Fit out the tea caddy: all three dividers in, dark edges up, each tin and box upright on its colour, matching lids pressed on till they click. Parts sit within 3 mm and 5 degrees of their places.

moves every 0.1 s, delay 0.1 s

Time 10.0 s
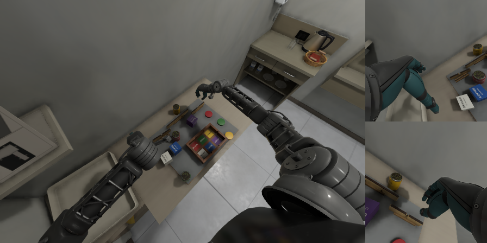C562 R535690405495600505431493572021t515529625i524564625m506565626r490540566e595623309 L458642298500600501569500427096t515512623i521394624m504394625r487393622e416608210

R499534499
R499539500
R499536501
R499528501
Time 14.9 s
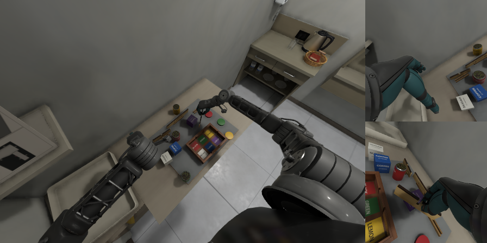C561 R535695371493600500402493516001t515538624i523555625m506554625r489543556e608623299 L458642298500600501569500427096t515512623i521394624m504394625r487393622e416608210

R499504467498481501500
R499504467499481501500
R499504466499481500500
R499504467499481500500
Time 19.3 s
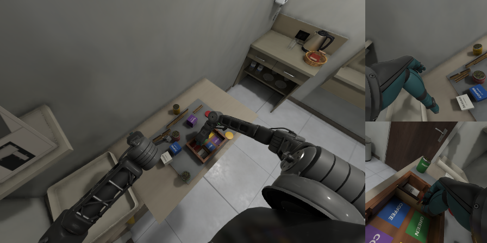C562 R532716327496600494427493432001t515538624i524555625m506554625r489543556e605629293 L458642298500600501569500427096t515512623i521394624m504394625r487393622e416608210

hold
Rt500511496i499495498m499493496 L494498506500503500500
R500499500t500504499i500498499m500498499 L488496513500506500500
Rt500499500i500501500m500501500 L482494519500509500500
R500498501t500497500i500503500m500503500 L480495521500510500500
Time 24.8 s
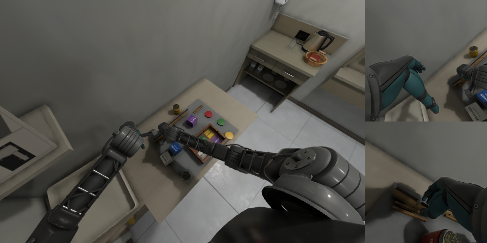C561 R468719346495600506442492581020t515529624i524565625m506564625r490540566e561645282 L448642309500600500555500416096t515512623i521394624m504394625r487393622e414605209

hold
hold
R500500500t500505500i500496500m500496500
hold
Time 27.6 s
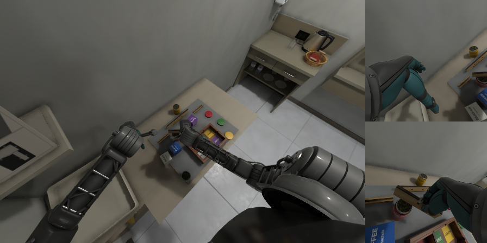C562 R502695340496600508496492600002t515539624i524556625m506556625r490543556e582648262 L448642309500600500555500416096t515512623i521394624m504394625r487393622e414605209

R537504494500519501500e516497489
R537504494500519501500e511497484
R536504494500519500500e509497483
R536505493500519500500e513496491
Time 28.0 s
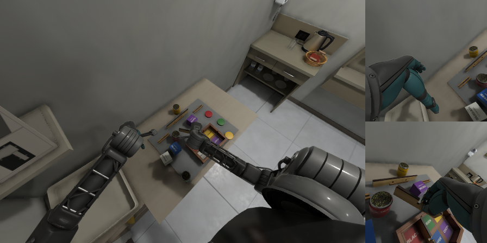C562 R520697337497600509528492596002t515539624i524556625m506556625r490543556e589647256 L448642309500600501555500416096t515512623i521394624m504394625r487393622e414605209

R537505494500519501500e515495494
R538505494500519501500e510496489
R537506494500519500500e506497486
R536507493500519500500e511496493
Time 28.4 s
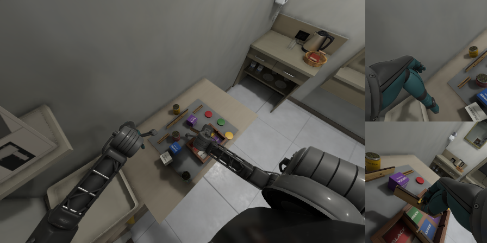C561 R536699334498600510555493584002t515539624i524556625m506556625r490543556e594645251 L448642309500600501555500416096t515512623i521394624m504394625r487393622e414605209

R535507494500518500500e512495496
R529508496500515500500e507496494
R521509496500511500500
R512507498500506500500
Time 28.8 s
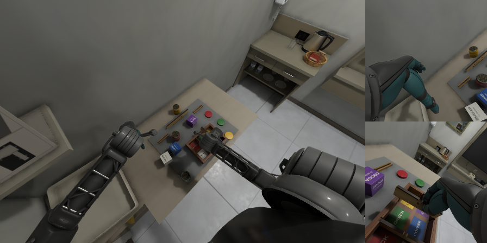C561 R550703332500600510573493568002t515539624i524556625m506556625r490543556e598643248 L448642309500600501555500416096t515512623i521394624m504394625r487393622e414605209

R505504500500503500500
R501501500
R500500500
hold
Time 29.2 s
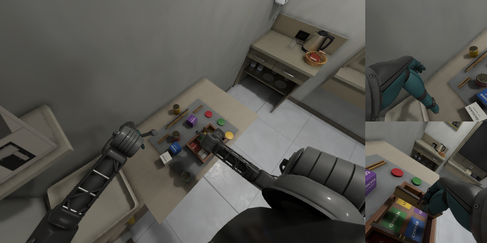C562 R553704331500600510576493564002t515539624i524556625m506556625r490543556e598643246 L448642309500600501555500416096t515512623i521394624m504394625r487393622e414605209

hold
hold
R501503499501498501500
R502505498502497501500
R502506497
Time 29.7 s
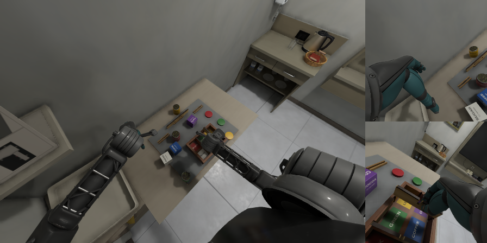C561 R553705331500599511575493566002t515539624i524556625m506556625r490543556e598643246 L448642309500600501555500416096t515512623i521394624m504394625r487393622e414605209

R501505499
R500504500
R501504500
Ri498492497m500494498r500501500
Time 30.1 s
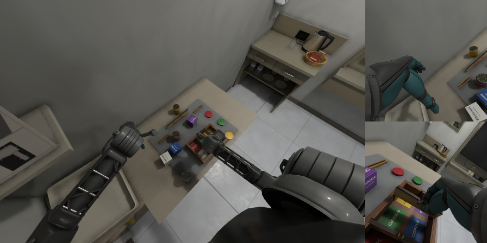C561 R554707331500599512575493566002t515539624i524556625m506556625r490543556e599642245 L448642309500600501555500416096t515512623i521394624m504394625r487393622e414605209

R500501500
hold
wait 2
R499501499
R499502499500501499500
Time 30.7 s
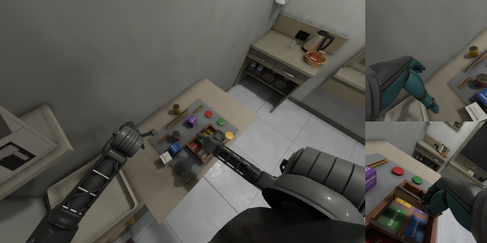C562 R554708331499599512575493566002t515539624i523555625m506556625r490543556e599642245 L448642309500600501555500416096t515512623i521394624m504394625r487393622e414605209

R499503500499501499500
R499505502498501498500
R499509502497500497500
R499512501497500498500
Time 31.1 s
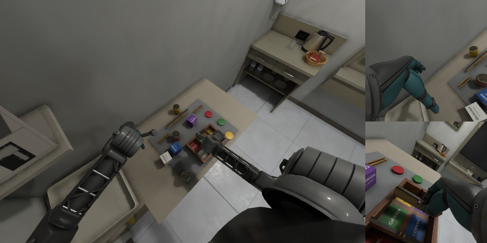C562 R553709331501599510575492565002t515539624i523555625m506556625r490543556e597643246 L448642309500600501555500416096t515512623i521394624m504394625r487393622e414605209

R499515501
R500517500
R500514500m499493496
R500511499
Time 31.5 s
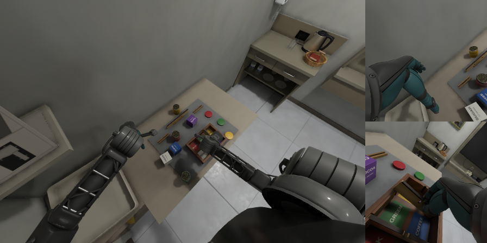C561 R553715331503600508575493565001t514539624i523555625m506556625r490543556e595645248 L448642309500600501555500416096t515512623i521394624m504394625r487393622e414605209

hold
hold
hold
R500502499496500496500
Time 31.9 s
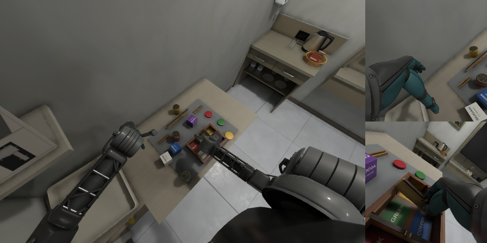C561 R553717331503600508575493565001t514539624i523555625m506556624r490543556e594645248 L448643309500600501555500416096t515512623i521394624m504394625r487393622e414605209

R500498499493501493500e493504512
R500495500493501492500
R501492500493501492500
R501491500492501492500
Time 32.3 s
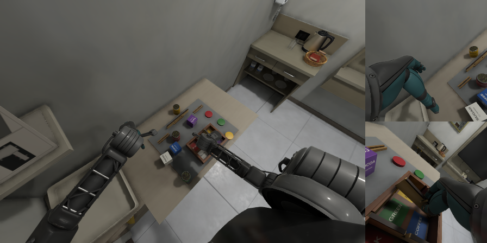C561 R553715331513599499575491565001t514539624i523555625m506556625r490543556e592646251 L448642309500600501555501416096t515512623i521394624m504394625r487393622e414605209

R500491501493501493500
R500495501495501495500
hold
R499502500498500498500
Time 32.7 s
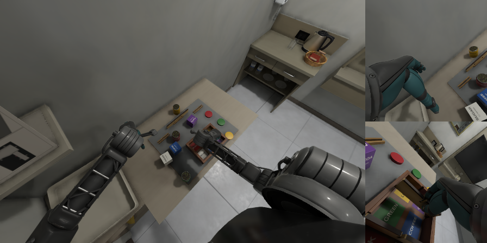C561 R554712331521597490575491565001t514539624i523555625m506556625r490543556e588647255 L448642309500600501555501416096t515512623i521394624m504394625r487393622e414605209

R499505501498500498500
R499509501498500498500
R499512501498500498500
R499516501
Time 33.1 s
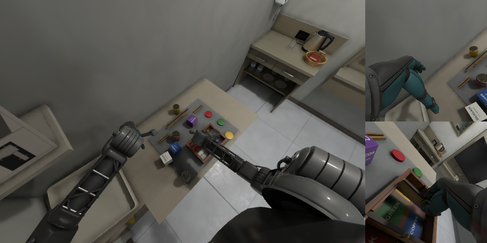C562 R553715331524596487575490565001t514539624i523555625m506556625r490543556e586648257 L448642309500600501555500416096t515512623i521394624m504394625r487393622e414605209

R500517501
R500513500e500500506
R500509500e503499508
Rt503513496
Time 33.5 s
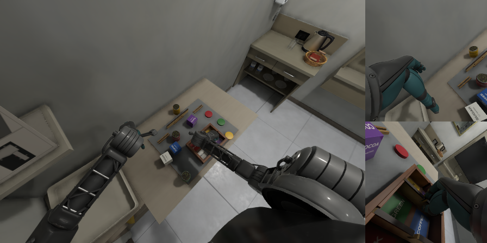C562 R553720331524596486575490565001t513539624i523555625m506556625r490543556e584648259 L448642309500600501555500416096t515512623i521394624m504394625r487393622e414605209

R501505499499500500500
hold
R500504498
Rt505514495
hold
Rt504511497i499495498m500495498
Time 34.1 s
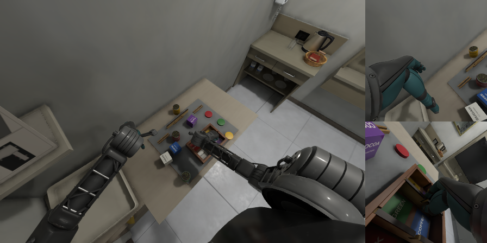C561 R553721331525596486575490565001t513539624i523555625m506556624r490543556e584648260 L448642309500600501555500416096t515512623i521394624m504394625r487393622e414605209

Rt501503499i500498499m500498499
R500503498t500499500i500501500m500501500
R500502498t500497500i500503500m500503500
R500500499t500495500i500505500m500505500
R501498500t501491500i500508500m500508500r500498504
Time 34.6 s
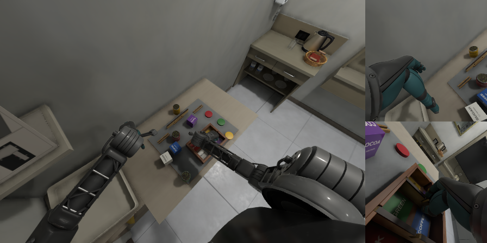C562 R553722331525596486575491565006t513536624i523557625m506558624r490543556e584648260 L448642309500600500555500416096t515512623i521394624m504394625r487393622e414605209

R501497500t501494500m500505500r500497506
R500492500m500503501r500497507
R499485500500499500500t501499500i501501500r500499505
R494476504500495501500r500500504
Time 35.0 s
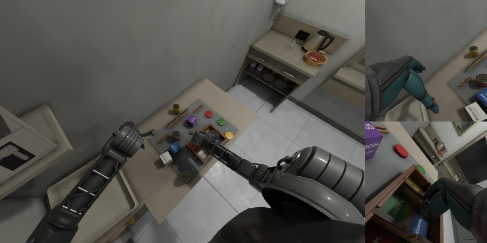C562 R553719331524596486575491566020t514530624i523564625m506564625r490540563e585648260 L448642309500600501555500416096t515512623i521394624m504394625r487393622e414605209

R489472508500491502500
R483477513500487502500
R479485516500484503500
R477490517500483503500e505497515
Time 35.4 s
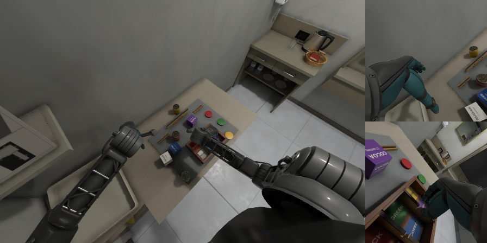C562 R548709335524597490564492576020t515529624i524564625m506564625r490540566e588647261 L448642309500600501555500416096t515512623i521394624m504394625r487393622e414605209

R478493517500483503500e505497516
R478496516500482504500e504497514
R477497516500482504500e503497513
R477498516500483504500e502496514
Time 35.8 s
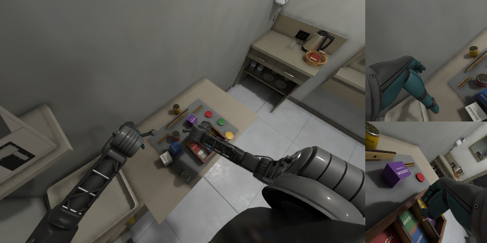C561 R537706343521598496542495591020t515529624i524564625m506564625r490540566e590646268 L448642309500600501555500416096t515512623i521394624m504394625r487393622e414605209

R478499517499483504500
R478499517500483503500
R478499517500483503500
R478500516500483504500
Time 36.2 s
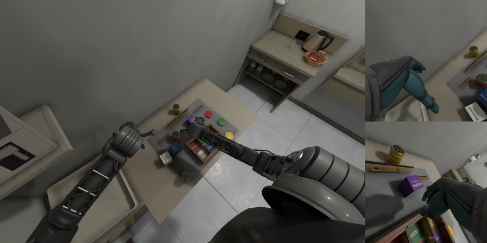C561 R527705351517599500517497598020t515529624i524564625m506564625r490540566e590644274 L448642309500600501555500416096t515512623i521394624m504394625r487393622e414605209

R479501517500482504500
R478501517500482504500
R478501517500483504500
R478501517500483504500
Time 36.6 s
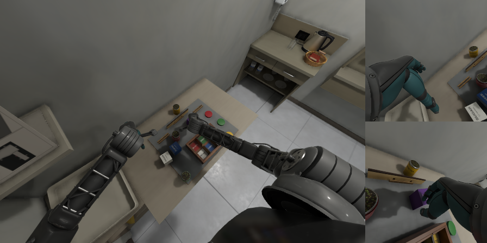C562 R517705359511599504490497600020t515529624i524564625m506564625r490540566e590642281 L448642309500600501555501416096t515512623i521394624m504394625r487393622e414605209

R479502517499483503500
R479502518500483503500
R478502518500482504500
R478504516499482504500
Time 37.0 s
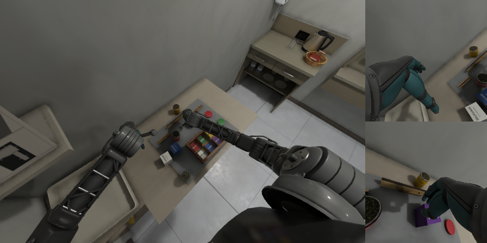C561 R508706367505600506465496594020t515529624i524564625m506564625r490540566e588640289 L448642309500600501555501416096t515512623i521394624m504394625r487393622e414605209

R478505517499483504500e491489524
R478506517500483504500
R480508517500483503500
R484511513500487503500
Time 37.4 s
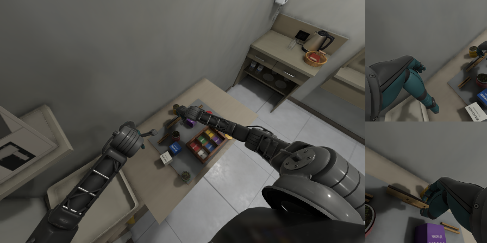C561 R498709374498600506442494581020t515529624i524564625m506564625r490540566e584635299 L448642309500600501555501416096t515512623i521394624m504394625r487393622e414605209

R489512509500491502500
R494510504500495501500
R497505502500498501500
R498502500
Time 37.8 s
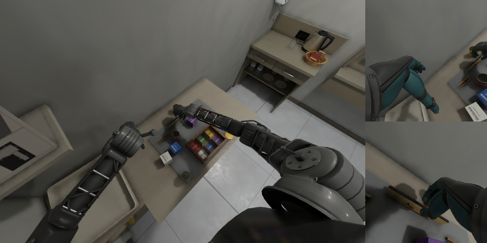C562 R493713378495600506433492574020t515529624i524564625m506564625r490540566e578633304 L448642309500600501555501416096t515512623i521394624m504394625r487393622e414605209

R500502500
R500501500
hold
hold
R498506501500499500500
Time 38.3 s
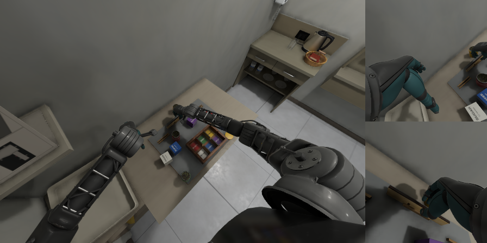C562 R493713378494600506433492574020t515529624i524564625m506564625r490540566e577633304 L448642309500600501555500416096t515512623i521394624m504394625r487393622e414605209

R497512503499498500500
R497515502
R499513501
R500509499
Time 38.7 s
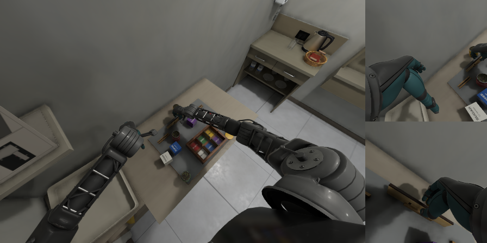C562 R492717379494600505432493573020t515529624i524564625m506564625r490540566e573632305 L448642309500600501555501416096t515512623i521394624m504394625r487393622e414605209

hold
hold
hold
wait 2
Rt500505500i500496500m500495500
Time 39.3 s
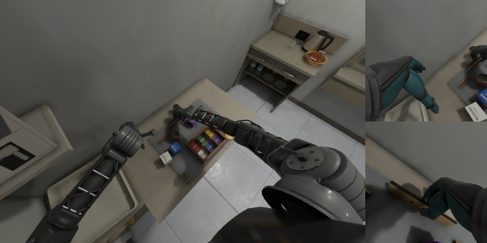C562 R492720379494600505432493573020t515529624i524564625m506564625r490540566e572633305 L448642309500600501555500416096t515512623i521394624m504394625r487393622e414605209

hold
Ri500496500m500495500
Rt500504500i500496500m500495500
Rt500504500i500496500m500495500
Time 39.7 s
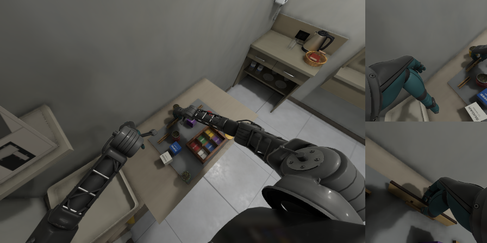C562 R492720379494600505432493573010t515534624i524560625m506559625r490540566e572633305 L448642309500600501555500416096t515512623i521394624m504394625r487393622e414605209

Rt500504500i500496500m500495500
Rt500504500i500496500m500494500
Rt500499500i500496500m500500499
Rt500502500i499500500m500498499
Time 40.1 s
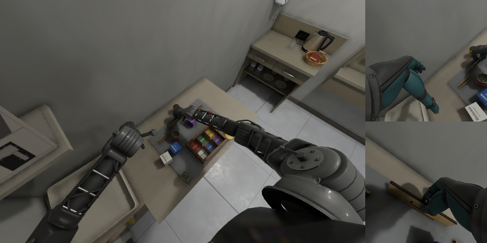C561 R492720379494600505432492573004t515536625i524555625m506555627r490540566e572633305 L448642309500600501555500416096t515512623i521394624m504394625r487393622e414605209

Rt501508497i499498499m500495497r500500499
Rt501515495i499496498m500493497r500500497
Rt502517494i499493497m499491496
R500496500r500500497
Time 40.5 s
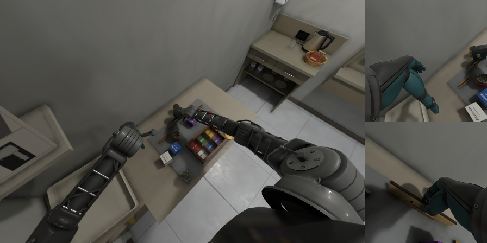C562 R492720379494600505432493573002t515538624i524555625m507555626r490540564e572633305 L448642309500600501555500416096t515512623i521394624m504394625r487393622e414605209

R500489500r500500497
R502479500
R503468498r500500497
R509462492
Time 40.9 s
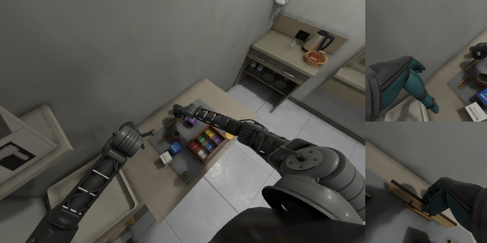C562 R493713378494600505432492573001t515538624i524555625m506554626r490540560e575632305 L448642309500600501555500416096t515512623i521394624m504394625r487393622e414605209

R517461484500501500500t501516494r500501497
R526467475
R532476469501500499500
R535486465501500499500r500501499
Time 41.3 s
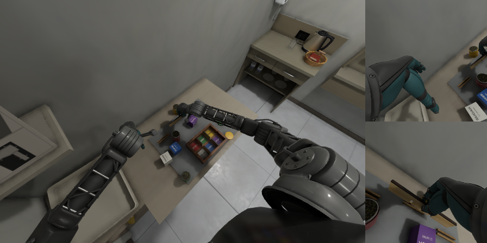C561 R501697370495600506432492573001t515538624i524555625m506554626r490541557e592629303 L448642309500600501555500416096t515512623i521394624m504394625r487393622e414605209

R537495463500501500500
R538501463500501500500
R538505464500501499500
R537507464
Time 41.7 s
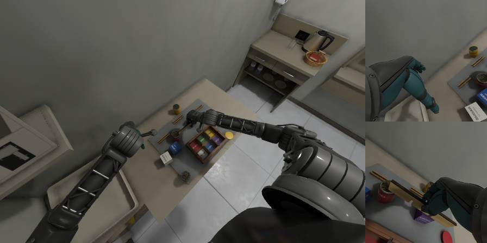C562 R518696354496600507433492574001t515538624i524555625m506554626r490542556e612623295 L448642309500600501555500416096t515512623i521394624m504394625r487393622e414605209

R537508463500501499500e532484475
R537508464
R537509464501500499500
R532511468
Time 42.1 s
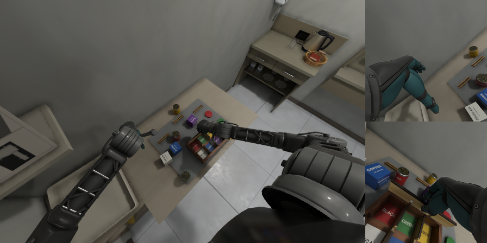C562 R534699338497600508434492574001t515538624i524555625m506554626r490542556e626616284 L448642309500600501555500416096t515512623i521394624m504394625r487393622e414605209

R525513476500501499500
R515510486
R507506493
R503503497
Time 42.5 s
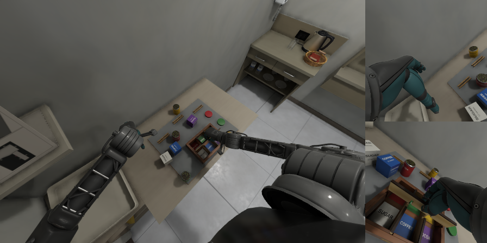C562 R543703329498600508434492575001t515538624i524555625m506554626r490542556e632614272 L448642309500600500555500416096t515512623i521394624m504394625r487393622e414605209

hold
hold
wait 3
R499502501500498499500
R498504502500497499500
